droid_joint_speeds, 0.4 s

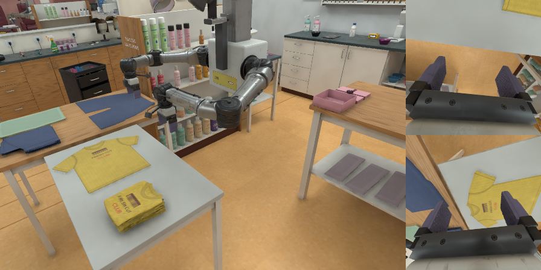R joints 77 62 -72 106 86 -98 43, 499 -355 284, 0 0 -100, 0 100 0, 94. L joints 78 27 -78 101 81 -98 72, 511 81 250, 0 0 -100, 0 -100 0, 94. Torso joints 368. Base. Camera 990 1085 831, -48 -71 -51, -81 58 -5

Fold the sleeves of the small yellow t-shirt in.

[0.00, -0.11, -0.02, -0.25, -0.05, 0.02, -0.64, 0.05, 0.03, -0.12, -0.03, -0.24, -0.02, 0.03, -0.59, 0.05, 0.000, 0.000, 0.000, 0.000]
